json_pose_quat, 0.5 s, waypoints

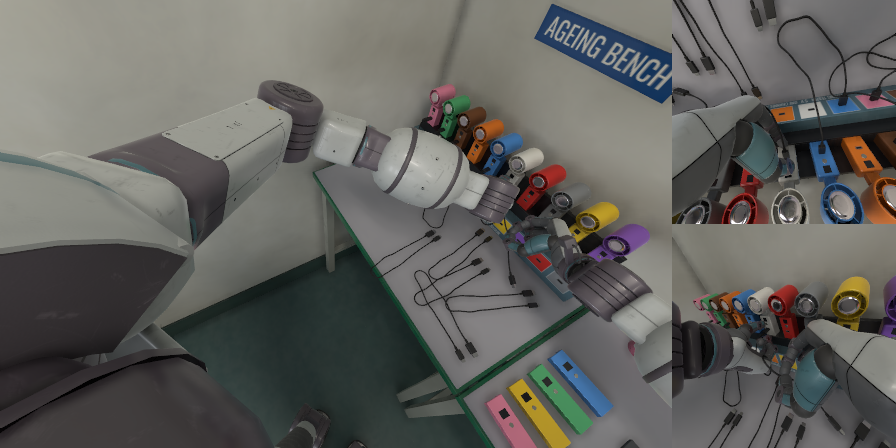R 678 -113 122, 18 68 -71, 97 -25 0, 0, tips 24 43 133, 30 59 133, 9 56 79. L 816 -53 132, 98 -15 -10, 12 17 98, 12, tips 21 -35 153, 23 -80 155, 9 -55 92. Base. Camera 107 39 743, 48 31 -82, 54 -84 0
{"right": {"position": [0.678, -0.113, 0.122], "rotation": [0.233, -0.729, -0.568, -0.302], "gripper": 0.000, "thumb": [0.024, 0.043, 0.133], "index": [0.030, 0.059, 0.133], "middle": [0.009, 0.056, 0.079]}, "left": {"position": [0.816, -0.053, 0.132], "rotation": [0.547, 0.515, 0.534, 0.388], "gripper": 0.012, "thumb": [0.021, -0.035, 0.153], "index": [0.023, -0.080, 0.155], "middle": [0.009, -0.055, 0.092]}, "base": [0.000, 0.000, 0.000]}

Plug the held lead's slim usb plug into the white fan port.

{"right": {"thumb": [0.025, 0.052, 0.128], "index": [0.030, 0.054, 0.130]}, "left": {"position": [0.787, -0.050, 0.146], "thumb": [0.022, -0.035, 0.153], "index": [0.022, -0.082, 0.155]}}
